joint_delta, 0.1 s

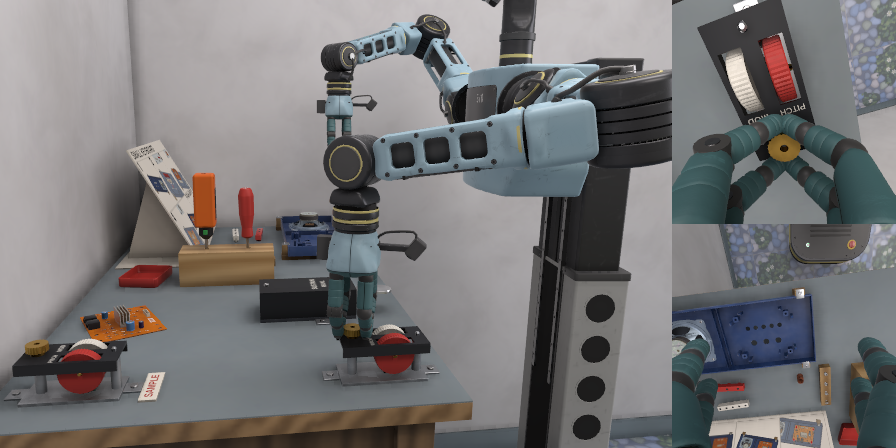R joints -12 133 23 122 -51 74 130, 381 -255 255, 0 0 -100, 0 100 0, 112, tips 19 -66 131, 19 66 131, -19 66 131, -19 -66 131. L joints 37 88 -49 117 -97 80 107, 382 392 70, 1 0 -100, 20 98 0, 0, tips 19 4 131, 19 -7 131, -19 -4 131, -19 7 131. Torso joints 722. Base. Camera 428 1073 353, -3 -98 -20, -100 3 1

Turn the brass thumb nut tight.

L498497504499498507130500t499489495i500517491m500517491r500484492 B500500500
